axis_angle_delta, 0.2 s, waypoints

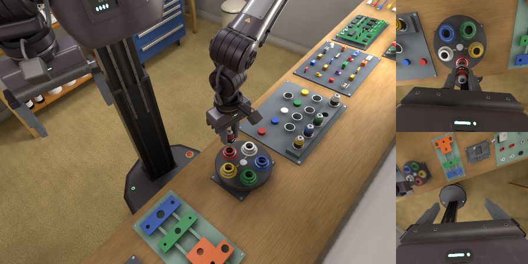R 394 -206 1258, 0 0 -100, 0 -100 0, 110. L 423 108 979, 0 0 -100, 1 -100 0, 27. Base. Camera 813 -184 1581, -58 29 -76, 55 83 -10

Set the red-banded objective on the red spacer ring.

right position: 0.0 0.0 0.0; rotation: -0.63 0.78 -0.04 0.1
left position: -0.1 -0.2 -0.8; rotation: -0.97 0.01 -0.23 0.1; gripper: 0.0
base: 0.0 0.0 0.0
